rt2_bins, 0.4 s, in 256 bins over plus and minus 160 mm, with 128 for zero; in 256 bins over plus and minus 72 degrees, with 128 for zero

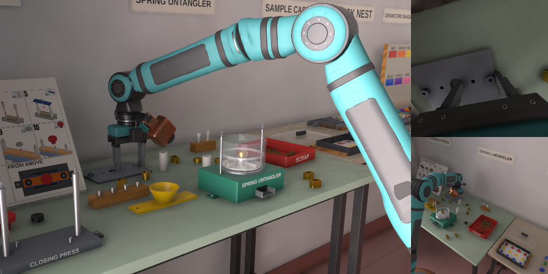R 860 246 12, 0 0 -100, -3 -100 0, 67. Camera -207 982 396, 70 -68 -23, -69 -72 2

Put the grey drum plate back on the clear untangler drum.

0 126 127 181 128 128 120 122
